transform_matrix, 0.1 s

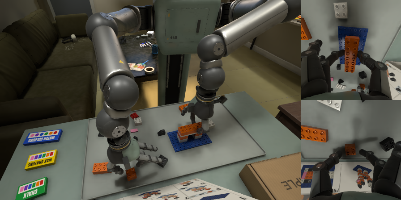R 685 -270 53, -1 5 -100, -31 95 5, 43, tips 0 -31 145, 23 102 129, 0 29 147, -23 103 129. L 542 -12 77, -4 0 -100, 98 22 -4, 27, tips 0 24 144, 23 -77 145, 0 -21 146, -23 -78 145. Base. Camera 937 -195 560, -76 1 -65, 4 100 -3
right matrix: -0.950 -0.311 -0.014 0.685 -0.311 0.949 0.051 -0.270 -0.002 0.053 -0.999 0.053; gripper: 0.043; thumb: 0.000 -0.031 0.145; index: 0.023 0.102 0.129; middle: 0.000 0.029 0.147; ring: -0.023 0.103 0.129
left matrix: -0.217 0.975 -0.044 0.542 0.976 0.217 -0.002 -0.012 0.008 -0.044 -0.999 0.077; gripper: 0.027; thumb: 0.000 0.024 0.144; index: 0.023 -0.077 0.145; middle: 0.000 -0.021 0.146; ring: -0.023 -0.078 0.145
base: 0.000 0.000 0.000

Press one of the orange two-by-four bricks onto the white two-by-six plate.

right matrix: -0.952 -0.304 -0.014 0.685 -0.305 0.951 0.052 -0.271 -0.002 0.054 -0.999 0.035; gripper: 0.038; thumb: 0.000 -0.028 0.145; middle: 0.000 0.026 0.147; ring: -0.023 0.102 0.129
left matrix: -0.216 0.975 -0.045 0.543 0.976 0.216 -0.001 -0.011 0.008 -0.045 -0.999 0.078; thumb: 0.000 0.023 0.144; index: 0.023 -0.078 0.145; middle: 0.000 -0.020 0.147; ring: -0.023 -0.079 0.145
